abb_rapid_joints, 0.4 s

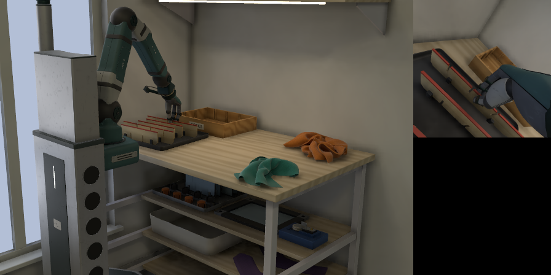R joints -17 15 124 5 6, 530 162 56, -3 6 -100, 98 20 -2, 2, tips 15 36 125, 21 54 126, 4 53 125. Torso joints 488. Base. Camera -1056 -1579 587, 70 67 -25, 70 -72 1
MoveAbsJ [-16.8,15.2,124.0,4.5,6.3], vmax, fine, tool0;
g_MoveTo 2.3;
Set_thumb [15.0,36.2,124.7];
Set_index [21.4,54.0,125.8];
Set_middle [4.1,53.0,124.8];
Set_torso [488.0];
Set_base [0.0,0.0,0.0];

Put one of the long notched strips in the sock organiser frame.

MoveAbsJ [-16.9,12.9,123.1,7.8,6.3], vmax, fine, tool0;
g_MoveTo 0.0;
Set_thumb [16.1,48.3,120.6];
Set_index [20.1,44.0,122.4];
Set_middle [4.1,50.3,123.2];
